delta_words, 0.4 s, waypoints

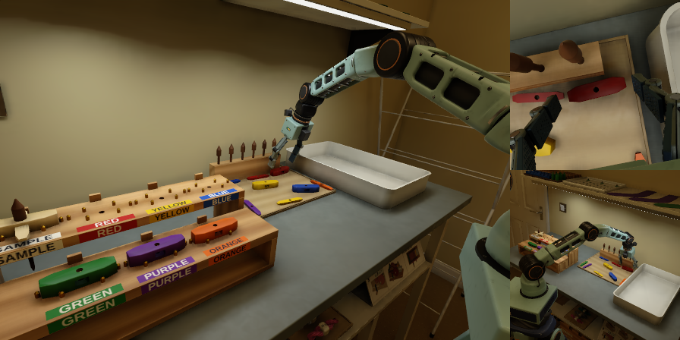R 131 348 1023, -23 94 25, 74 0 67, 106. Base. Camera 409, 3 36 93, 100 -7 0

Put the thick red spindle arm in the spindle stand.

R left 1 down 23 away 1
